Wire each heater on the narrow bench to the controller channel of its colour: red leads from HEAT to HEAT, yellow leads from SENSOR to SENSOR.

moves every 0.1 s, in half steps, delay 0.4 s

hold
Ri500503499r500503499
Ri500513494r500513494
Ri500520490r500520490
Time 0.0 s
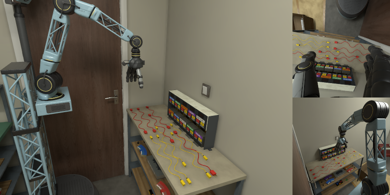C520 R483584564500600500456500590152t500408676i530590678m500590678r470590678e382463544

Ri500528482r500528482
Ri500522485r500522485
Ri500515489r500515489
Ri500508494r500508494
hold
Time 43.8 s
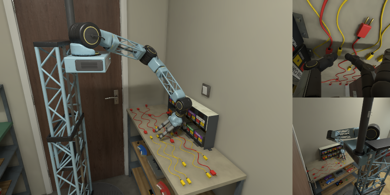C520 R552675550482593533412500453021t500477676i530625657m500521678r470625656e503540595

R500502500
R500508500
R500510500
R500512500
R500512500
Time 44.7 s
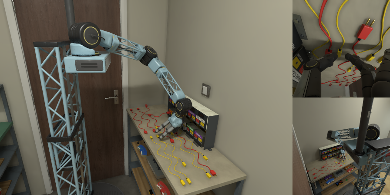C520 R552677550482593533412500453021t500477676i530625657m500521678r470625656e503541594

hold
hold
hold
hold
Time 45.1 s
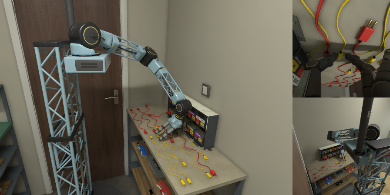C520 R552679550482593533412500453020t500478675i530625657m500521678r470625656e504543593

hold
Rt500500501
Rt500504500m500496500
Rt500505500
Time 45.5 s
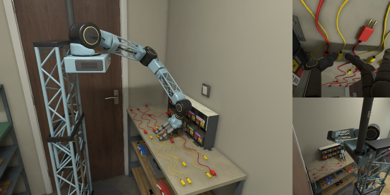C520 R552679550482593533412500453021t500477676i530625657m500521678r470625656e504542593

Rt500506500m500495500
Rt500505500m500495500
Rt500503499m500497499r500499501
Rt500512495i500497503m500482493r500496504
Rt500521490i500493506m500469484r500493506
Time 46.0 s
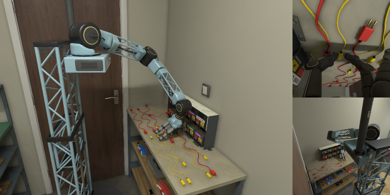C520 R552679550483593533412500453015t500480676i530625657m500518678r470625656e504542593

Rt500524488i500493506m500465480r500493506
Rt500522490i500492506m500470484r500492506
Rt500516493i500492506m500478490r500492506
R500502500t500511496i500492506m500485494r500492506
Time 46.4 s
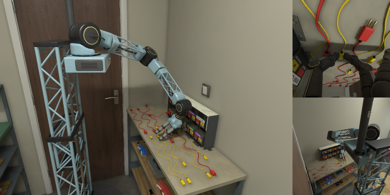C520 R552679550482593533412500453009t500483676i530624658m500515677r470623658e504542593

Ri500492505m500484494r500492505
Rt500513495i500492505m500481492r500492505
Rt500516493i500492505m500477489r500492505
Rt500518492i500492505m500473487r500492505
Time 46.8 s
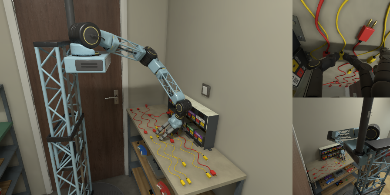C520 R552679550482593533412500453008t500483675i530614666m500514677r470614666e504543593

Rt500520491i500492505m500470485
Rt500522490i500503498m500469483r500504497
Ri500513490r500513492
Rr500515490
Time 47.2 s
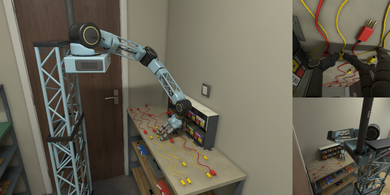C520 R552679550482593533412500453008t500483675i530608670m500514677r470605672e504543593

Ri500513490r500514490
Ri500510492r500510492
Rr500511491
Rr500508493
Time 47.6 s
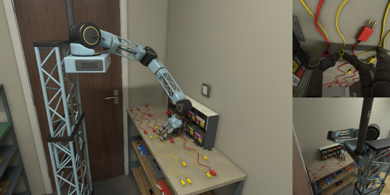C520 R552679550482593533412500453007t500484675i530614666m500514677r470609669e504543593

hold
hold
hold
R500494500
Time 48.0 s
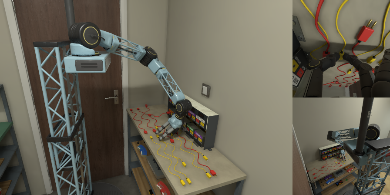C520 R552679550482593533412500453007t500484675i530626656m500514677r470621660e504543593

R499486497
R497472494500506500500
R495460488500512500500
R494452477500520500500
R494452465500528500500
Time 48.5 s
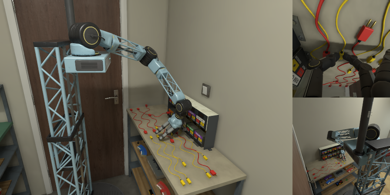C520 R552678550482593533412500453007t500484675i530626655m500514677r470624658e504542594

R492456455500538500500
R492462451500544500500e525464484
R497468446502548501500e524472481
R500474444501550503500
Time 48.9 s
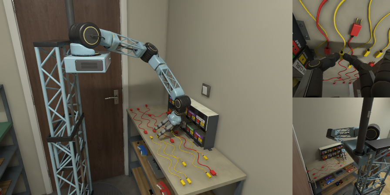C520 R551668545488593535406501466007t500484675i530626655m500514677r470624658e506533595

R509480441499552502500
R513486441500552500500
R519492442500552500500
R528496447500552500500
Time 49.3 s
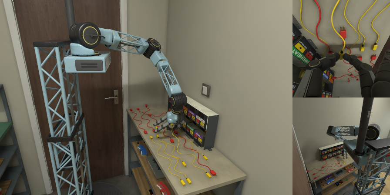C520 R550662535499593538400500497007t500484675i530626655m500514677r470624658e510528592

R534502452500552500500e524486467
R539508457498552499500
R545512463498552499500
R547514471500552500500
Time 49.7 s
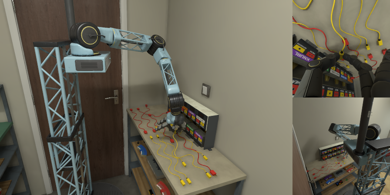C520 R554659523513593535407500536007t500484675i530626655m500514677r470624658e517522584

R552518478500550500500
R553520485498546499500
R550520495498538499500e504500493
R545518501498528499500
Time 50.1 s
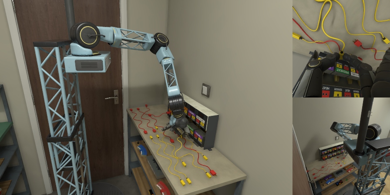C520 R565661513527593526431499573007t500484675i530626655m500514677r470624658e523518575

R532514503498518499500
R523510503500510500500
R514506503500504500500
R508504502
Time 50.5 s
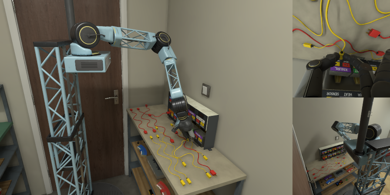C520 R576666511534593517455500589007t500484675i530626655m500514677r470624658e525517572

R504502502
R502500501
hold
hold
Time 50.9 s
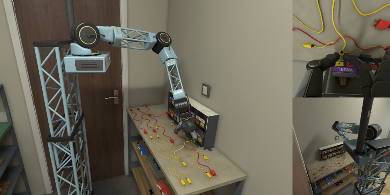C520 R580668512534593515460500591007t500484675i530626655m500514677r470624658e526517571

R508500502
R516500504500498500500
R520500506
R521500507500496500500
R521500507
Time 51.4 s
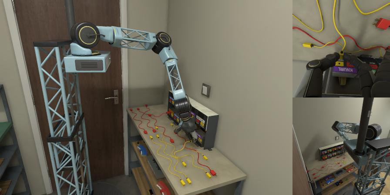C520 R580668512534593515459500591007t500484675i530626655m500514677r470624658e526517571

R520500506
R520500506
R517500507
R517500507
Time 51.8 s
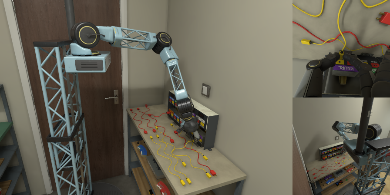C520 R584668513534593516458500591007t500484675i530626655m500514677r470624658e526517570

R516502504
R516502504
R519502508
R520502509
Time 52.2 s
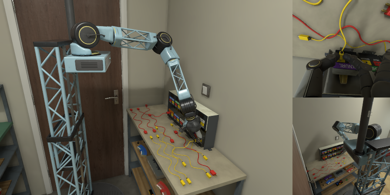C520 R588668515534593516457500590007t500484675i530626655m500514677r470624658e527517569

R519504508
hold
hold
R511502506e497506505
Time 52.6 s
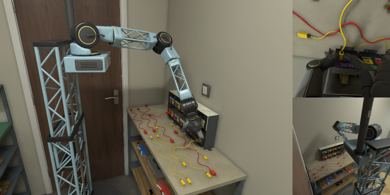C520 R591668515533593516457500590007t500484675i530626655m500514677r470624658e527517568

R505500503
R499500502
R496500500
R494500499
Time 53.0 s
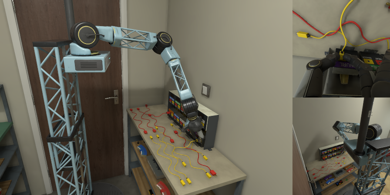C520 R591668515533593516457500591007t500484675i530626655m500514677r470624658e527517568

hold
hold
Rt500508496m500484493r500504496
Rt500487499m500507499
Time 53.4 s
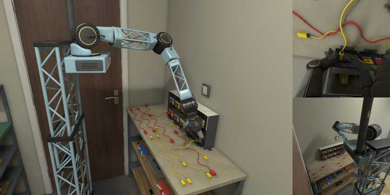C520 R590668515534593516457500590007t500484675i530626655m500514677r470624658e527517569

Rt500489498
Rt500490497
Rt500494500m500507501
Rt500499502m500502502
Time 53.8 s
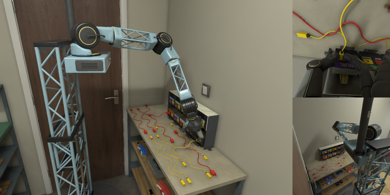C520 R590668515534593516457500590008t500483675i530626655m500514677r470624657e527517569

Rt500502503m500500502
Rt500503502
hold
hold
